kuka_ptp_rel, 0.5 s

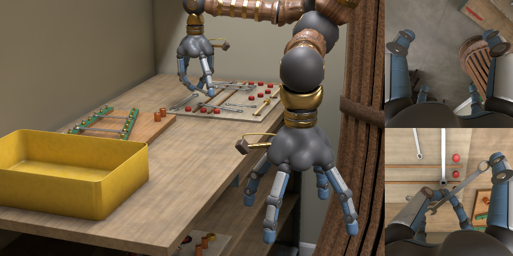R joints -25 -34 72 109 33 -95 -37, 181 -666 95, 1 0 -100, 100 -6 1, 6, tips 0 -12 178, 122 0 174, 0 14 179, -120 0 175. L joints -69 36 113 113 -33 -96 64, 477 328 105, 0 0 -100, 44 -90 0, 195, tips 0 110 179, 110 0 179, 0 -110 179, -110 0 179. Torso joints 590. Base. Camera 1157 1236 653, -43 -85 -32, -89 46 -2

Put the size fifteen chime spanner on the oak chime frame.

R: PTP_REL {A1 -0.85, A2 9.93, A3 0.87, A4 2.50, A5 -8.21, A6 -5.94, A7 20.50}
R: GRIP(0.0)
R: SET_index({index_x -1.4, index_y 0.0, index_z 0.9})
R: SET_ring({ring_x 3.4, ring_y 0.0, ring_z 0.8})
L: PTP_REL {A1 -0.08, A2 0.02, A3 0.09, A4 0.09, A5 0.02, A6 0.00, A7 -0.03}
